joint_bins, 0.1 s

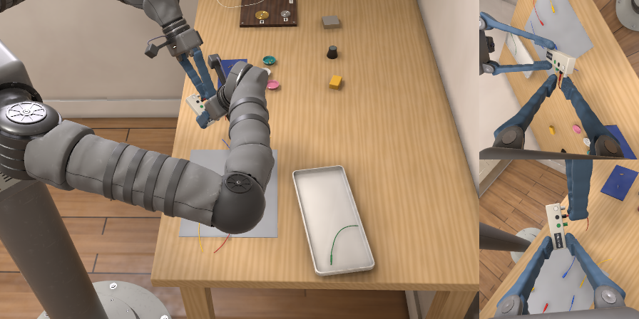R joints 74 61 -83 113 -92 67 -66, 467 -153 936, 0 62 -79, 100 0 0, 26. L joints 83 25 -91 97 -99 59 -129, 511 -94 951, 0 -62 -79, 0 79 -62, 10. Camera -94 -1005 1872, 41 54 -73, 76 -64 -5

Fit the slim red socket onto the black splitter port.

129 127 128 127 128 129 130 0 131 131 129 130 129 131 132 21
